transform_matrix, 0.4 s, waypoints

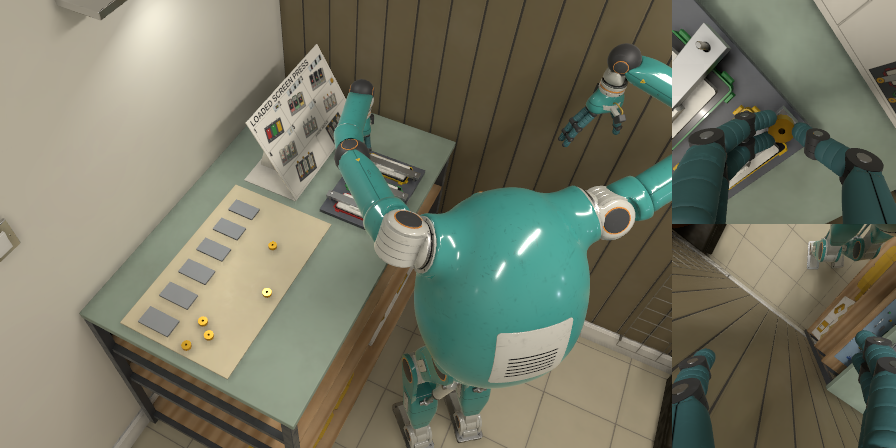R 268 -350 1153, 0 0 -100, 0 100 0, 126, tips 0 -75 146, 12 74 147, -12 74 147. L 637 163 859, 0 0 -100, 100 8 0, 14, tips 0 16 145, 12 -15 146, -12 -16 146. Base. Camera -711 571 2262, 60 -15 -79, -23 -97 0
right matrix: -1.000 0.000 0.000 0.268 0.000 1.000 -0.001 -0.350 0.000 -0.001 -1.000 1.153; gripper: 0.126; thumb: 0.000 -0.075 0.146; index: 0.012 0.074 0.147; middle: -0.012 0.074 0.147
left matrix: -0.080 0.997 -0.001 0.637 0.997 0.080 -0.005 0.163 -0.005 -0.001 -1.000 0.859; gripper: 0.014; thumb: 0.000 0.016 0.145; index: 0.012 -0.015 0.146; middle: -0.012 -0.016 0.146
base: 0.000 0.000 0.000

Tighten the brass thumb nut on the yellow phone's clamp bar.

right matrix: -1.000 0.000 0.000 0.267 0.000 1.000 -0.001 -0.350 0.000 -0.001 -1.000 1.153
left matrix: 0.603 0.798 0.000 0.636 0.798 -0.603 -0.005 0.161 -0.004 0.003 -1.000 0.859; gripper: 0.000; thumb: 0.000 0.000 0.137; index: 0.012 -0.001 0.141; middle: -0.012 -0.003 0.141
